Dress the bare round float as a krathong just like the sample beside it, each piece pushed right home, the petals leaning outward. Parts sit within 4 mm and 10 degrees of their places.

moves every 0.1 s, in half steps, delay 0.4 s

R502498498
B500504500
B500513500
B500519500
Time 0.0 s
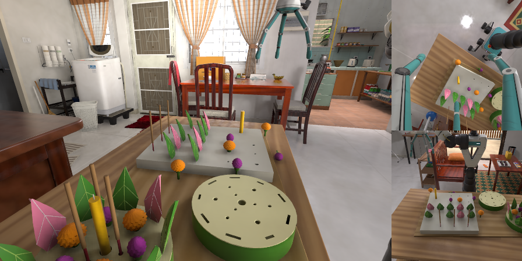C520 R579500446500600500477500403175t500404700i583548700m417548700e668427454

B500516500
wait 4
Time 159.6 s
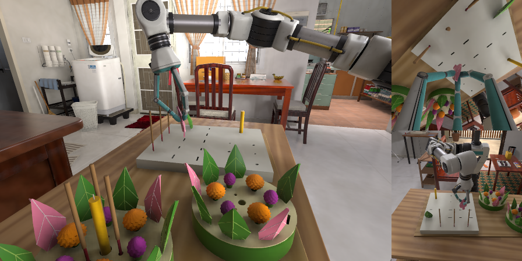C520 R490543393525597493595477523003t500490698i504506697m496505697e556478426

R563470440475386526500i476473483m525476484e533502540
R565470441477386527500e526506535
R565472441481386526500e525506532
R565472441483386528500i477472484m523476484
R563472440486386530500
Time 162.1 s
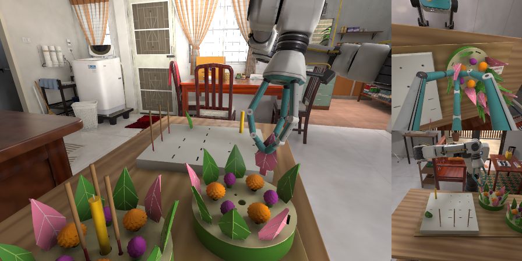C520 R539548346480595477436469429003t500488699i505504697m496503697e569491448

hold
hold
Rt500534484i483472486m516475487
hold
R500498498
hold
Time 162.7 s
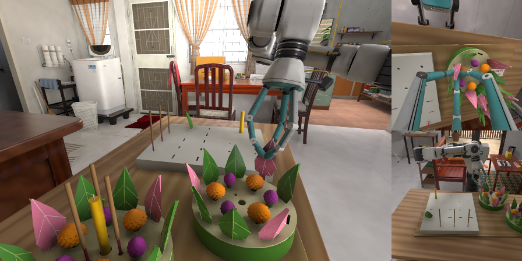C520 R539551346480595477437469428003t500488699i505504697m496503697e569493449

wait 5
R500502498500496500500
R497504496500494498500
R493506497500492498500
R493508497500492498500
R496508499500492498500e505508505
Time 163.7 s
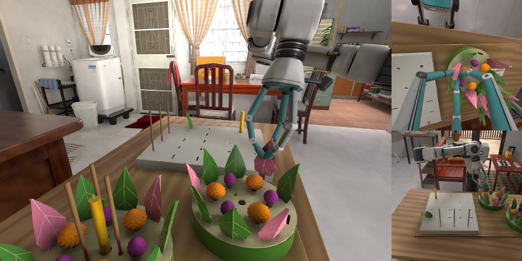C520 R538551346480595477437469428003t500488699i505504697m496502697e569494449

R500510498t500535484i484473487m515475488
R502514498
R502516498
R502518498
R502518498
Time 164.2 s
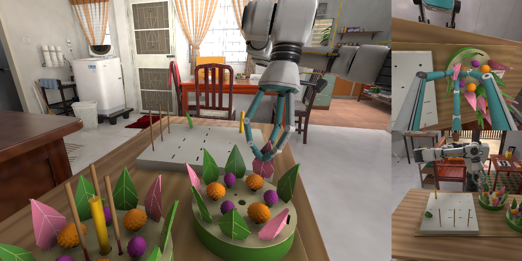C520 R537552346482595476440470426003t500488699i505504697m496502697e569495449

R502518498
R502516498
R502512498
hold
hold
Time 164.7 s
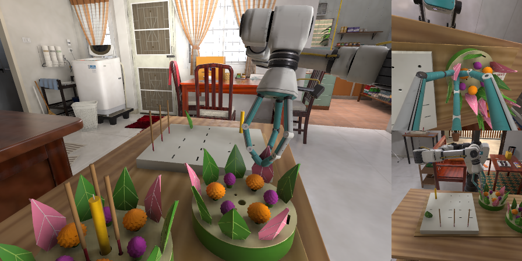C520 R537556346483595475441470425003t500488699i505504697m495502697e569497449

hold
R500504498t500518493i490489495m509489495
R500502498t500499500i500500501m500500501
Ri501500500m499500500
R499500496t500498500i502500500m498500500
Rt500499500i502500499m498500499
R502496498t500498500i502501500m497501500
R502494498t500491500i511505501m489506501
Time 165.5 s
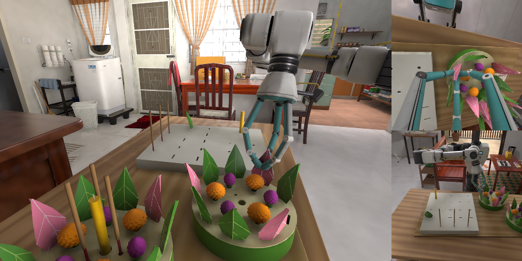C520 R538557346483595475441470425004t500487699i505505698m495503698e569498450

R502490500t500485500i516508501m485509501
R503474505500504498500t500489500i514507501m487508501
R505456515499512496500t500496501m492504501
R500434537498534488500i503501501
R490424559495558478500e541466530
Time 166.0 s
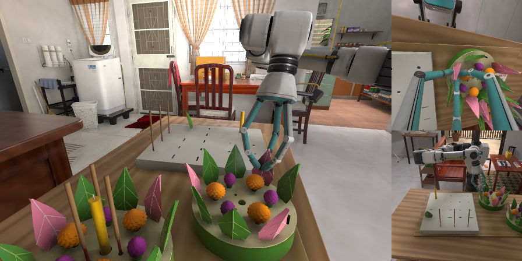C520 R537558346483595475441470425014t500482699i509507698m490506698e569498449

R479432576494580471500t500501500e546470533
R468448582493596465500e546476533
R462470584493604465500m500501500
R456484585495608464500
R455492585497608464500
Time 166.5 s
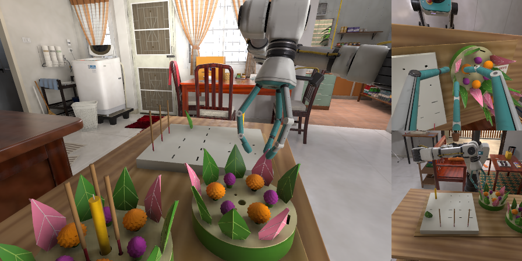C520 R537549351485596476429473435042t500472700i524514699m477513699e572494452

R455498585499608465500
R452500584501608465500e517494511
R452500584503608467500e514490507
R452500584506610468500e509490504
R452500584508610470500e504492501
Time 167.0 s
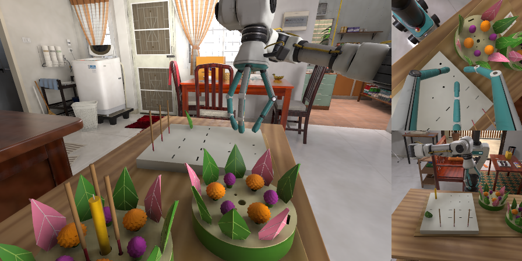C520 R530542369493598479400493500042t500473700i524514700m477514699e580491457

R454502583510610469500e497492496
R452502584512610469500e494488493
R452500584514610470500
R452500582517610472500
R454500581519608474500
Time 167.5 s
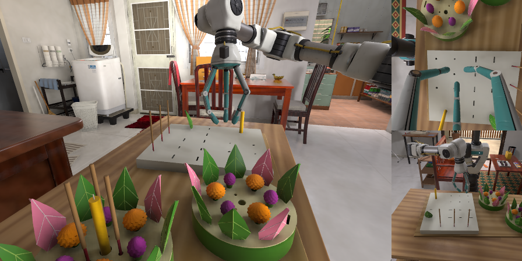C520 R520543387503598483429514569042t500473700i524514700m477514699e582489459

R452502584519608474500
R452500584521608475500
R454500583523610475500
R454500583528610476500e460488464
R454500581530608475500e456490456
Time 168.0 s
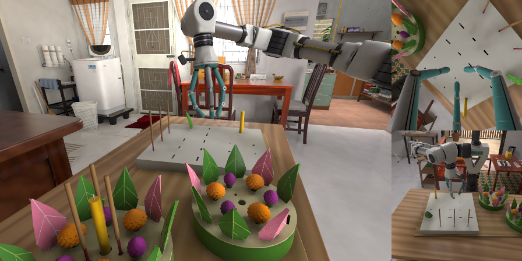C520 R511544404512598486502514599042t500473700i524514700m477514699e580487456

R452500584530608477500e449492449
R452502584532606479500
R453504586533604481500
R455508585535598480500
R462522580529584484500
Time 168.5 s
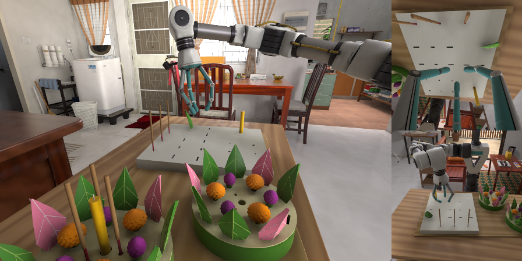C520 R501544422521597489571493570042t500473700i524514700m477514699e573485450

R472538571526564488500
R486544552517542492500
R500540529512522498500
R506530511506510499500
R511520502
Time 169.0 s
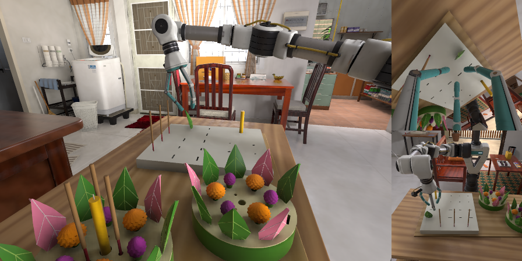C520 R492546440529595492596471503042t500473700i524514700m477514699e560486437

R508512498
hold
hold
hold
hold
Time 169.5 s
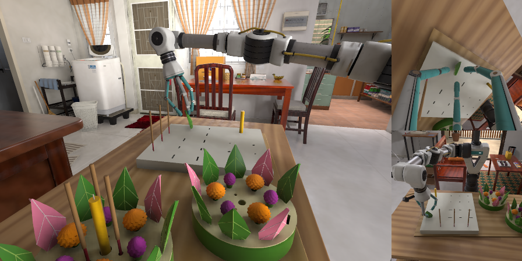C520 R490554447531595493593469482042t500473700i524514700m477514699e556492432

hold
hold
R509496496
hold
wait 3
R511510496t500505500i496498500m503498500
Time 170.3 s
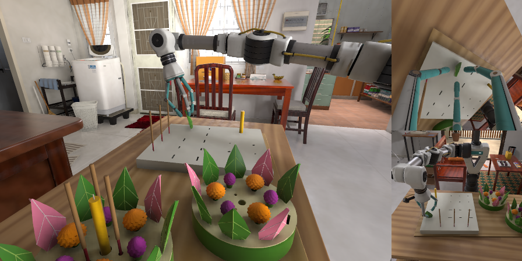C520 R490555447531595493593469482042t500473700i524514700m477514699e557492433

R517522494m504497500e514502519
R522528495502500502500t500506500i496497500e519502531
R520526496t500506500i496497500m504498500e516504525
Rt500506500i496497500m504498500e509508514
R509508496t500506500i495498500m504498500
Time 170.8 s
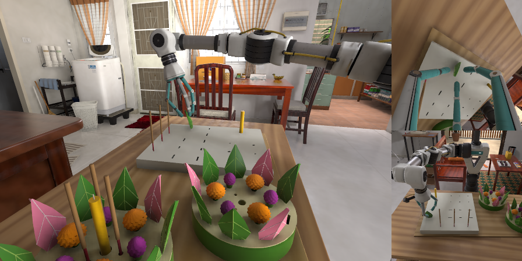C520 R491555447531595493593469482038t500475700i522513700m478513699e557492435

Rt500506500i495498500m504498500
Rt500505500i495498500m504498500
Rt500506500i496497500m504498500
Rt500502500i496497500m504498500
Rt500500499i500499500m504497501
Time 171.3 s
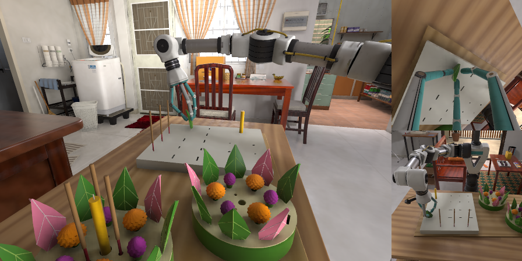C520 R494560447530595494594469482021t500485700i516509700m484509699e562491440

Rt500500499m504497500
Rt500514495i486492494m512492495
R502494498t500526490i471483486m524485487
R502482498t500527489i471483486m525484486
R504464497t500524490i482482490m519484489
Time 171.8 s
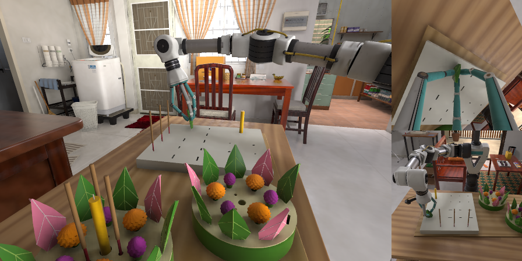C520 R494560447530595494594470482013t500487700i512507700m489507700e562491440

R505446493500498500500
R509430484498496500500i484481490m517483489
R521422453496486503500i485480490
R534420417493472508500
R549430381490450512500i486479490m517483490
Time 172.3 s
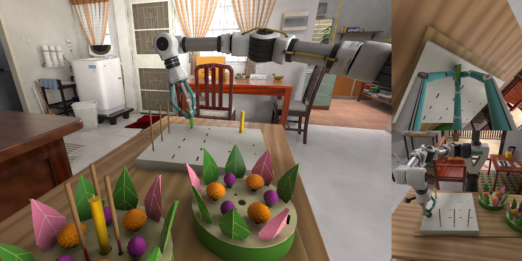C520 R493557447530595494594470482004t500490699i504507698m495506698e562490440

R560446359487434517500
R564460346488420519500t500528488i482476488m519481488e553462536
R567466341486412519500t500531486i479474485m523479485
R566466339488408519500t500534484i476472483m526477483
R566468337490406519500t500532485
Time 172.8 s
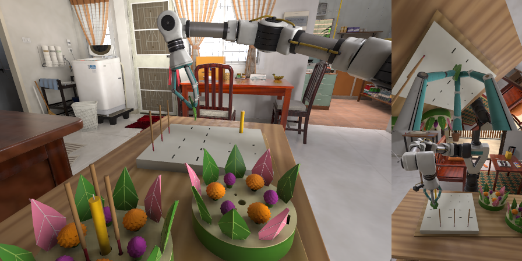C520 R498543434526596496596474501004t500490699i504506698m495505697e568481444

R566468337492406518500i477472483m525477483
R566468337495404515500m524477484
R566468337497404515500i478471483e481474467
R566470339501404514500e474466454
R564470339503406514500
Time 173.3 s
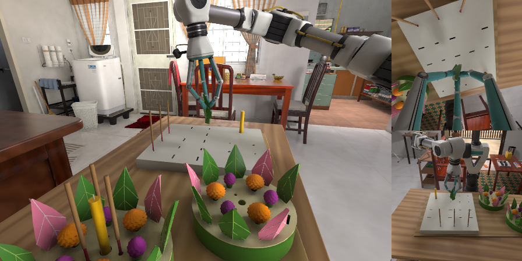C520 R510537403513599502580488559003t500490699i504506697m495505697e576474449

R566470339507406513500i479471484m523477485
R566470339508406511500
R564472339512406510500i480470484m522477485
R565470341514406509500e455460393
R565474341516406509500e460456378
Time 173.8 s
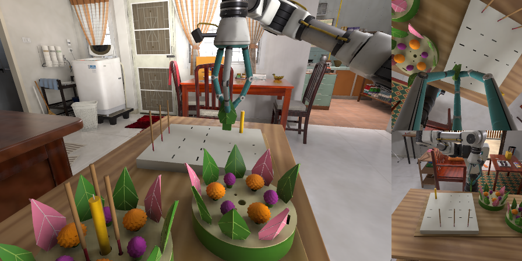C520 R522530371499600507526494596003t500490699i505506697m496505697e572467441

R567488341520406506500i481470485m521477486
R565510343522408506500
R556552366522414506500
R545590394521424504500i482469485m519478486
R529612435515442503500t500531487i486472488m516479489
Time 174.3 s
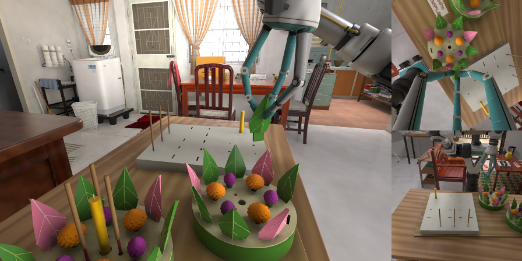C520 R534525339486598512462484591003t500489699i505505697m496504697e563459420

R515612466511462502500t500525490i491479492m509481492e468542454
R507590486504478501500
R505564495m509481492
R504540499t500528489i491479493
R502524500
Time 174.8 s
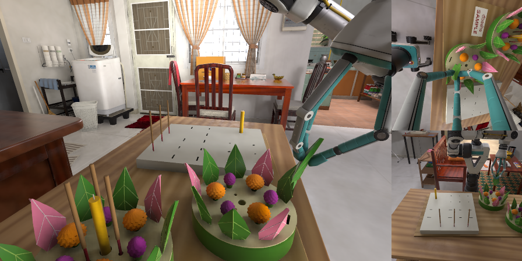C520 R543539316475596516422471555003t500489699i505504698m496504697e554458394

hold
R502504498
hold
hold
hold
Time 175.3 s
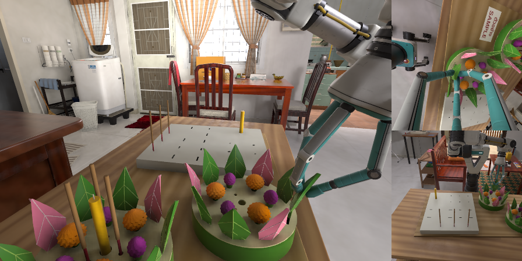C520 R543550316474595515418470549003t500488699i505504698m495503697e551464391

hold
hold
R498500498
hold
hold
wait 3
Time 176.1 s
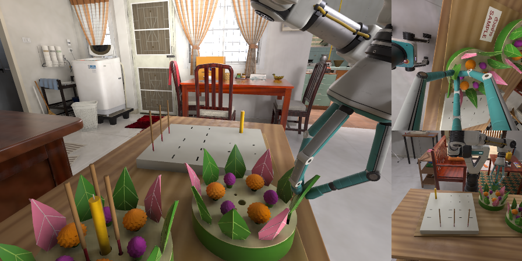C520 R543551316474595515418470550004t500488699i505504698m495503697e551464391

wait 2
R502500502498496500500
R503502504496492501500
R503504505492488500500
R503506505492486500500
R503508504
R500510502496494501500
R502514498
